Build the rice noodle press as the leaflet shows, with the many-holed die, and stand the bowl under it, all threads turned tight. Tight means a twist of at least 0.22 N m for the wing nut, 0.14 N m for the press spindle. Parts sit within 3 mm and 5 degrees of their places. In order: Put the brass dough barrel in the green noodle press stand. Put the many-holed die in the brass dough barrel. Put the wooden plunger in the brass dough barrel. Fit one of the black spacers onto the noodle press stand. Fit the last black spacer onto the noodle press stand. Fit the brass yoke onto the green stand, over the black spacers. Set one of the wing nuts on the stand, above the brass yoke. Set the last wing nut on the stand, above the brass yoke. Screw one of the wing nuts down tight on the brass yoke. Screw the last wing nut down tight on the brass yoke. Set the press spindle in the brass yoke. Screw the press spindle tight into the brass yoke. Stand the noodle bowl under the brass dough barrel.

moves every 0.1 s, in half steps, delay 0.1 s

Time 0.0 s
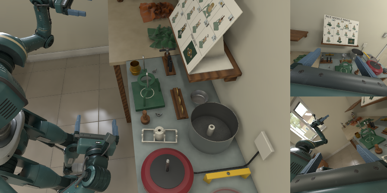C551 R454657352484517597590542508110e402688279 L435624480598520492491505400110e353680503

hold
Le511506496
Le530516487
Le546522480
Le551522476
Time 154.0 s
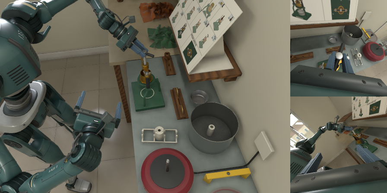C551 R460640361504517599590542489110e396671299 L495663441571564472463500407021e420623523

L500522500
L500524500
L500516500
L500508500
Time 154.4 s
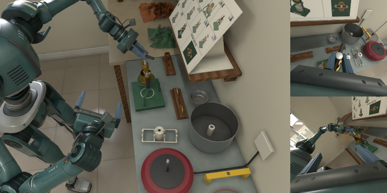C551 R460640362504517599590542489110e396671299 L496667441571564472463500407021e421625522

hold
hold
L498504501501500502517
hold
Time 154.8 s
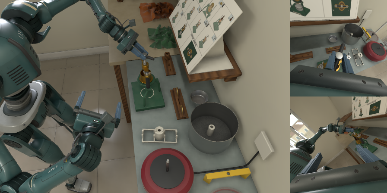C551 R460640361504517599590542489110e396671299 L495668441572564472463500407025e420625523

hold
hold
hold
hold
L498496501
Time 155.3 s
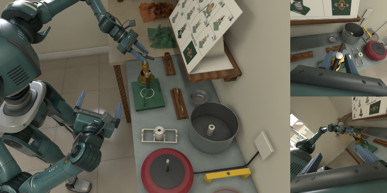C551 R460640361504517599590542489110e396671299 L495668441571564472463500407038e421625523

L484480505
L469464511
L464456514
L468462512
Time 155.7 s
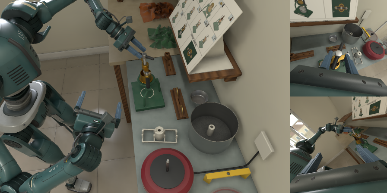C551 R460640361504517599590542490110e396671299 L490662443571564472463500407038e417623525

L481476507
hold
hold
hold
L497496502489488509540
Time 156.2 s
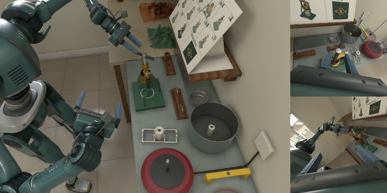C551 R460640361504517599590542489110e396671299 L488659444571564472463500407038e415622527

L492492502478476518540
L492492502467464527538
L493496504460454531500
L495498503459448533500
